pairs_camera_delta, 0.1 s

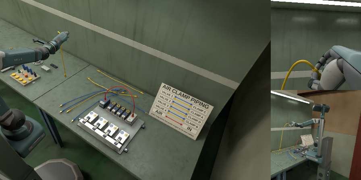R -468 -348 1123, -13 -30 94, 77 -63 -9, 1, tips 18 35 106, 18 57 108, 7 45 63. Base. Camera 1156, 9 -71 -70

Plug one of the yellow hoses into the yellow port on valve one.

position x=+0 y=+42 z=+34 rotation rx=+1.5 ry=-1.4 rz=+3.1 grip=-1 thumb thumb_x=+2 thumb_y=+11 thumb_z=-5 index index_x=+2 index_y=-11 index_z=-8 middle middle_x=+0 middle_y=+0 middle_z=+0
